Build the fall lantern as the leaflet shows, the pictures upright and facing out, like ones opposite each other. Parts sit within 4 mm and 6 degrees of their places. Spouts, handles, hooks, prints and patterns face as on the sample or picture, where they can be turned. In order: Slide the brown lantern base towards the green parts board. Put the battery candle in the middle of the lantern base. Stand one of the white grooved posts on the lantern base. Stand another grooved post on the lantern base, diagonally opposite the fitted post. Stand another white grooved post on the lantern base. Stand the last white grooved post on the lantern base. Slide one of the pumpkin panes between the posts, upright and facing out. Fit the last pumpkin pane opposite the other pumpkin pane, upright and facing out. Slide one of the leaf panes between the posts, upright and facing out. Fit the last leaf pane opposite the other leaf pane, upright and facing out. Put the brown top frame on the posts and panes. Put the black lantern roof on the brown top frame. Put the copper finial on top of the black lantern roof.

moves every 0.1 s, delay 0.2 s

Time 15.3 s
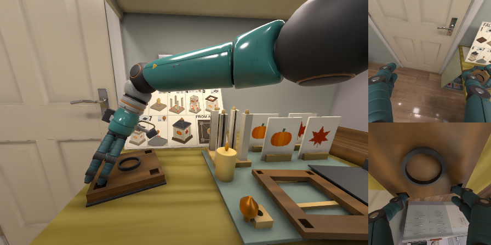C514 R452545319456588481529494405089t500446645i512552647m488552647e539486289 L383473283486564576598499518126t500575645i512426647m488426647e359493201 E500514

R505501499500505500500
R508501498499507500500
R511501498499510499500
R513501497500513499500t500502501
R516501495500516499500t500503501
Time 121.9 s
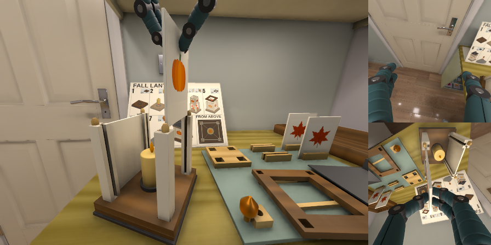C514 R499482303507587548404493527000t500492645i512507646m488507646e566411268 L383473283486564576598499518126t500575645i512426647m488426647e359493201 E500514

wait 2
R500501500
hold
R500502500
R500503499
R500503500
R500502500
hold
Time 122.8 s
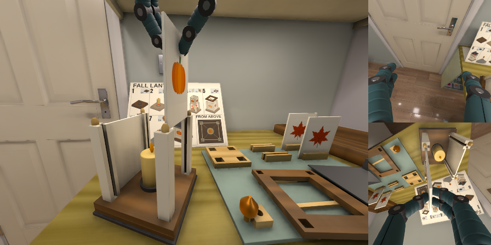C514 R498484303507587548404493527000t500492645i512507646m488507646e565412268 L383473283486564576598499518126t500575645i512426647m488426647e359493201 E500514

Rt500518490m500483491
hold
hold
hold
R500504500
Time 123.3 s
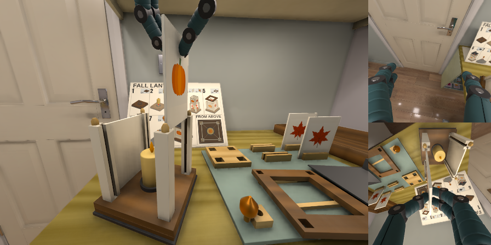C514 R498484303507587548404493527000t500492645i512507646m488507646e565412269 L383473283486564576598499518126t500575645i512426647m488426647e359493201 E500514

R500509500
R500514501
R500517501e495503503
R500524500
R499529500
R499531500
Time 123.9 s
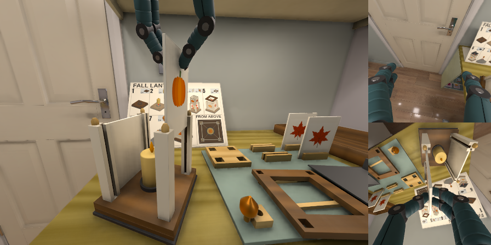C514 R499488303507587548404493527000t500492645i512507646m488507646e564413270 L383473283486564576598499518126t500575645i512426647m488426647e359493201 E500514

R499532500
R500532500
R500531500501500500500
R500527500
R499521500e492507505
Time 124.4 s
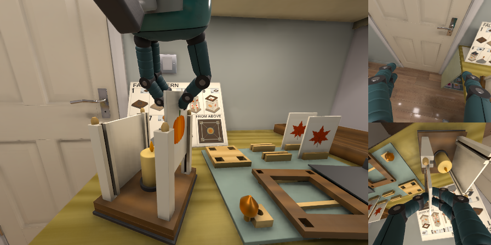C514 R498504303507588548404494527000t500492645i512507646m488507646e560420276 L383473283486564576598499518126t500575645i512426647m488426647e359493201 E500514

R500514501
R500509500
R500506500
R500503500
hold
